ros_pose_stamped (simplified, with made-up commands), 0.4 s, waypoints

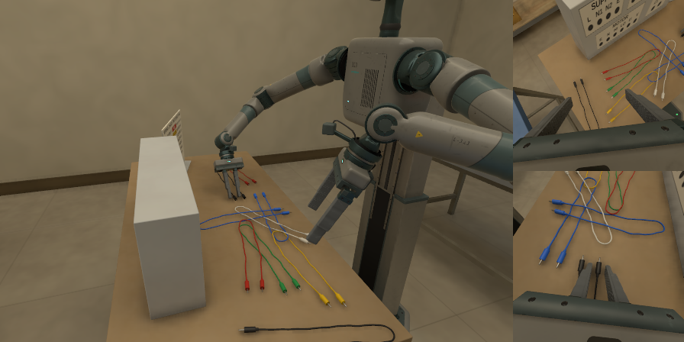R 536 -250 17, -3 58 -82, 100 4 0, 30. L 511 393 277, 38 -22 -90, -48 -87 0, 128. Base. Camera 825 902 646, -30 -87 -40, -95 32 1
right_pose: {position: {x: 0.5363, y: -0.2505, z: 0.0170}, orientation: {x: -0.660, y: -0.688, z: -0.209, w: 0.218}}
right_gripper: {position: 0.0303}
left_pose: {position: {x: 0.5113, y: 0.3935, z: 0.2769}, orientation: {x: 0.943, y: -0.243, z: 0.219, w: 0.058}}
left_gripper: {position: 0.1280}
base: {forward: 0.0000, left: 0.0000, turn_left: 0.000}

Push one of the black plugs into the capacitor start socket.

right_pose: {position: {x: 0.5365, y: -0.2507, z: 0.0233}, orientation: {x: -0.659, y: -0.688, z: -0.209, w: 0.220}}
right_gripper: {position: 0.0003}
left_pose: {position: {x: 0.5115, y: 0.3935, z: 0.2768}, orientation: {x: 0.943, y: -0.243, z: 0.218, w: 0.059}}
base: {forward: 0.0000, left: 0.0002, turn_left: 0.000}
